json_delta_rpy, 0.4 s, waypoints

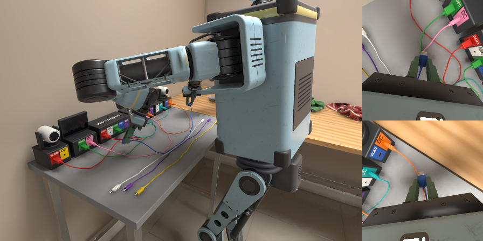R 498 -268 884, 34 -24 -91, -58 -82 0, 20. L 393 294 886, 23 36 -90, 83 -55 0, 20. Base. Camera -282 781 1320, 57 -72 -39, -77 -64 4

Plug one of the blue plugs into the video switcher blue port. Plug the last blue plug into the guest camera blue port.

{"right": {"position": {"x": 56.2, "y": 9.6, "z": 3.0}, "rotation": {"roll": -0.1, "pitch": -0.2, "yaw": 24.8}, "grip": 0.00}, "left": {"position": {"x": 80.1, "y": -92.3, "z": 1.7}, "rotation": {"roll": -0.1, "pitch": 0.3, "yaw": -26.4}, "grip": 0.00}, "base": {"forward": -0.1, "left": 0.0, "turn_left": 0.0}}
